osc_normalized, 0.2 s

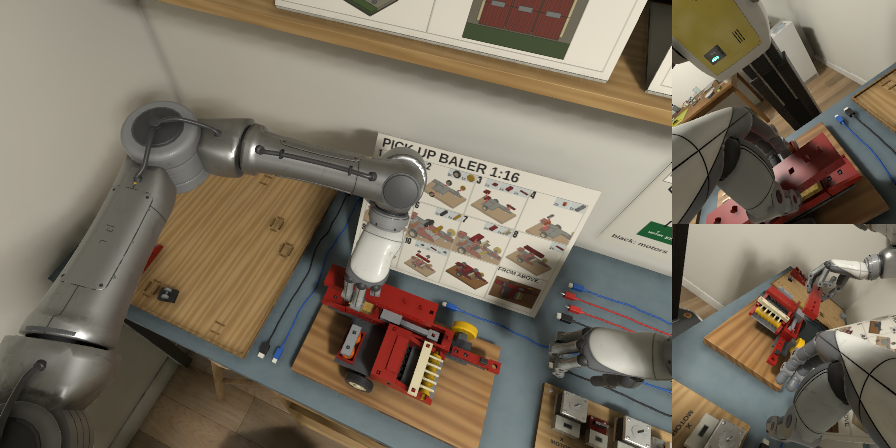R 633 -250 148, 0 1 -100, -23 97 1, 40, tips 14 23 134, 25 79 135, 6 79 135, -11 79 131. L 539 125 163, -1 0 -100, 97 26 -1, 34, tips 14 -25 134, 25 -76 135, 7 -76 135, -11 -46 60. Base. Camera 274 -42 852, 42 35 -84, 61 -79 -2

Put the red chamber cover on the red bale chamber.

[0.000, 0.000, 0.000, 0.000, 0.000, 0.000, 0.23, 0.000, 0.000, 0.000, 0.000, 0.000, 0.000, 0.000, 0.000, 0.000, 0.000, 0.000, 0.000, 0.029, -0.179, -0.056, 0.002, 0.003, -0.025, 0.63, 0.000, 0.000, 0.000, 0.003, 0.005, -0.006, 0.000, 0.000, 0.000, 0.000, 0.000, 0.000, 0.000, 0.000, 0.000]
